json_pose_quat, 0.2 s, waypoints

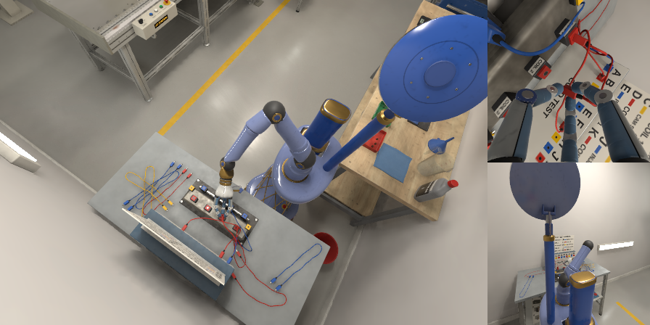R 509 -200 170, 75 40 -52, 49 19 85, 16, tips 0 -18 147, 15 5 149, -10 9 148. Base. Camera 660 -78 1315, -35 -15 -92, -54 84 7
{"arm": {"position": [0.509, -0.200, 0.170], "rotation": [0.240, 0.471, 0.734, 0.427], "gripper": 0.016, "thumb": [0.000, -0.018, 0.147], "index": [0.015, 0.005, 0.149], "middle": [-0.010, 0.009, 0.148]}, "base": [0.000, 0.000, 0.000]}

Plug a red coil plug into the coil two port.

{"arm": {"position": [0.511, -0.200, 0.151], "rotation": [0.245, 0.468, 0.738, 0.420], "gripper": 0.001, "index": [0.001, 0.003, 0.144], "middle": [0.002, 0.008, 0.144]}}
